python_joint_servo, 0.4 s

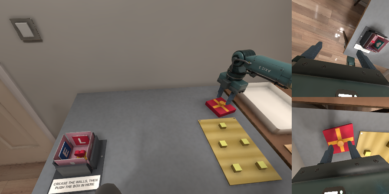R joints 79 61 -85 61 -92 83 -97, 512 -509 864, -1 0 -100, -99 -13 1, 46. L joints 101 74 -84 108 -81 105 -145, 400 371 1034, -1 0 -100, 0 -100 0, 110. Torso joints 366. Base. Camera 112 -20 1303, 74 -18 -65, -24 -97 0
right.servo_j([1.374, 1.059, -1.485, 1.062, -1.612, 1.455, -1.698])
right.gripper.move(0.046)
left.servo_j([1.763, 1.289, -1.466, 1.878, -1.422, 1.833, -2.531])
left.gripper.move(0.110)
torso.move(0.366)
base.move(0.000, 0.000, 0.000)

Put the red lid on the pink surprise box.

right.servo_j([1.323, 1.041, -1.491, 1.033, -1.609, 1.399, -1.709])
right.gripper.move(0.036)
